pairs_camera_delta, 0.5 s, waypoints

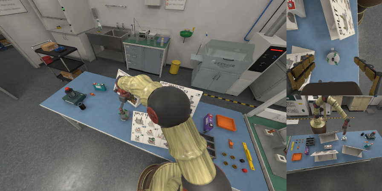R -132 100 811, 0 66 75, -42 68 -60, 132. Base. Camera 921, 0 -66 -75

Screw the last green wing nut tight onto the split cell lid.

done
